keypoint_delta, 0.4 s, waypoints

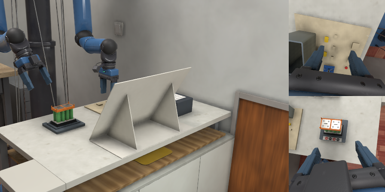R -429 388 1322, 48 84 -25, -46 0 -89, 94. L -157 472 1501, -1 100 0, -70 0 71, 64. Base. Camera 562, 1 31 95, 100 -4 0

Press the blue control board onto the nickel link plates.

R500500500501500500501500500 L604532587501501501501501500 B500500500
